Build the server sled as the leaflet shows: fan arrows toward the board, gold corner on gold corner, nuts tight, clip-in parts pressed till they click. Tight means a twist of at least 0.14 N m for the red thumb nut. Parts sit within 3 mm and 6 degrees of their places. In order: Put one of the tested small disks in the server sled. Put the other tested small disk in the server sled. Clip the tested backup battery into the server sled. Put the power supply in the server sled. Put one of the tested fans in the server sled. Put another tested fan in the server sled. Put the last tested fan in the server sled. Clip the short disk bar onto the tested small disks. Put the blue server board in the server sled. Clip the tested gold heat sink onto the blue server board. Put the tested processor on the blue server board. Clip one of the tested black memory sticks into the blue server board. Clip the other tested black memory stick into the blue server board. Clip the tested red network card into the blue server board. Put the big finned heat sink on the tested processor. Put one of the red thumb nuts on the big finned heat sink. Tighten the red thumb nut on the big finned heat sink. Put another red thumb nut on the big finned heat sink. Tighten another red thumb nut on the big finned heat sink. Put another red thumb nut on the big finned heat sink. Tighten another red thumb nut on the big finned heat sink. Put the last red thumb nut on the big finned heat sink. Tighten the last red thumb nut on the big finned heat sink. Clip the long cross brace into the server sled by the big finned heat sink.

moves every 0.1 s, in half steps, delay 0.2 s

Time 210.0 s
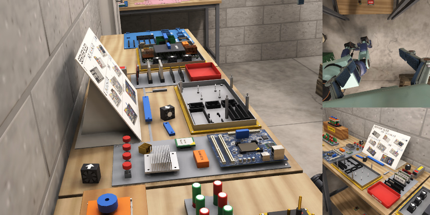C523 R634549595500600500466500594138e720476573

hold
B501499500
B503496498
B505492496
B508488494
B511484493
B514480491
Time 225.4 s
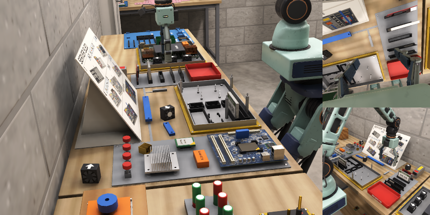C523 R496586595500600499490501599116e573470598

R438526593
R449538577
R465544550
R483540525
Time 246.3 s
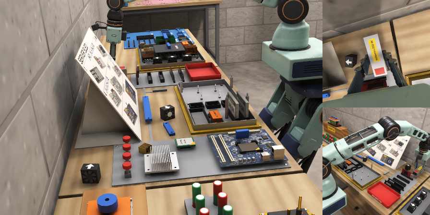C523 R439607627482598498490501599044e536515620

hold
hold
hold
hold
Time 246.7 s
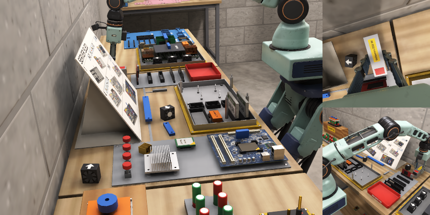C523 R439607627482598497490501599043e536515620

R502480499500502500500
R505458496500506500500
R518430481500514500500
R537414464499520498500
R557418442498526496500e548410470
R574434424498532496500e556408462
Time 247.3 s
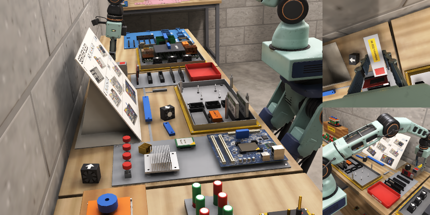C523 R441600625483598498495501600043e538509618

R581454412500534496500e557414451
R582466407500536496500
R581476405498538496500
R582482403498540496500
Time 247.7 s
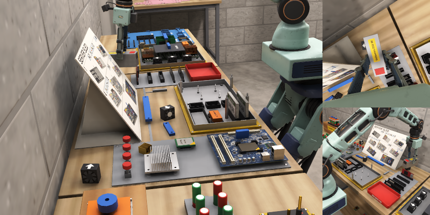C523 R456586610485599502518501598043e550489610

R582488403498542496500
R577492403498542496500
R576494401501542497500
R576496401501542497500
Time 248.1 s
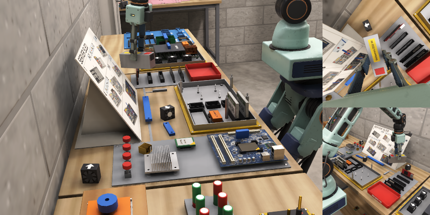C523 R473583589488599505546501589043e562478597

R576502399501542497500
R574504400500542500500
R572506396500542500500
R572508396502542499500
